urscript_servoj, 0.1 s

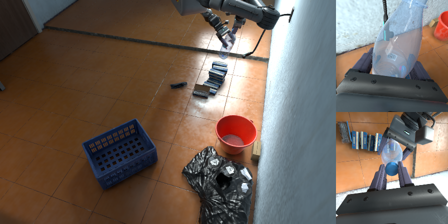R joints 74 46 -89 131 -67 -13 -166, 332 -77 522, 1 38 -93, 42 84 35, 30. L joints 22 40 -79 115 0 -30 -154, 338 -39 399, 42 -69 -58, -89 -43 -13, 79. Torso joints 23. Base. Camera -508 -1488 1398, 14 66 -74, 96 -26 -5
servoj([1.2898, 0.7975, -1.5451, 2.2789, -1.1673, -0.2207, -2.8949]) # right
rq_move(174) # right
servoj([0.3766, 0.7010, -1.3844, 2.0114, -0.0050, -0.5265, -2.6885]) # left
rq_move(40) # left
set_torso([0.023])
set_base([0.000, 0.000, 0.0000])

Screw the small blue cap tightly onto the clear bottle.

servoj([1.2801, 0.7924, -1.5503, 2.2708, -1.1603, -0.2313, -2.9023]) # right
rq_move(255) # right
rq_move(51) # left
set_base([0.000, 0.000, -0.0001])
